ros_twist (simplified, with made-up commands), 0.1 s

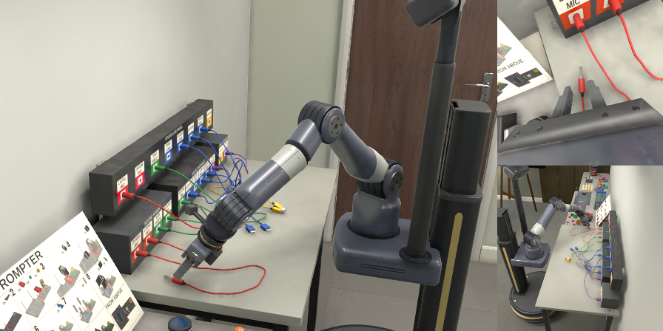R 516 475 43, 57 -6 -82, -11 -99 0, 32. Base. Camera 92 1609 758, 21 -92 -34, -97 -24 3

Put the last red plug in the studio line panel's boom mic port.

twist: {linear: {x: 0.000, y: 0.000, z: 0.000}, angular: {x: 0.00, y: 0.00, z: 0.00}}
gripper: {position: 0.032}
cmd_vel: {linear: {x: 0.000, y: 0.000}, angular: {z: 0.00}}
